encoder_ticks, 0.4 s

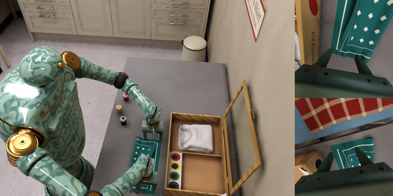R joints 79 29 -99 88 99 -83 -2, 483 -135 35, 0 4 -100, -100 4 0, 68. L joints 53 27 -62 88 89 -111 -4, 484 143 34, 1 -4 -100, -100 1 -1, 72. Torso joints 352. Base. Camera 579 -725 1261, -10 69 -72, 99 13 -1
2942,2381,917,3046,3176,1106,2024,68,2655,2353,1345,3049,3066,785,2004,72,352,0,0,2048

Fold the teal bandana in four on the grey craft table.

2956,2331,925,3023,3200,1089,2049,55,2688,2303,1332,3022,3092,757,2043,55,352,0,0,2048
